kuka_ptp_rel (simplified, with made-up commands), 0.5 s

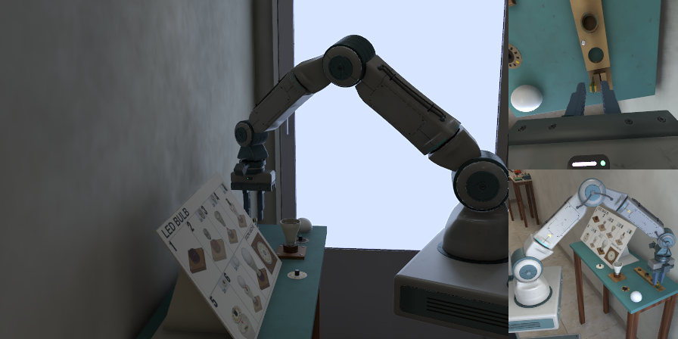R joints -17 43 -22 89 19 53 62, 628 25 806, -1 0 -100, 96 29 -1, 23. Torso joints 410. Camera -215 1297 1276, 54 -81 -22, -84 -55 -3

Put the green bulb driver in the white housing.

PTP_REL {A1 0.01, A2 0.01, A3 0.01, A4 -0.01, A5 0.00, A6 0.05, A7 0.00}
GRIP(6.7)
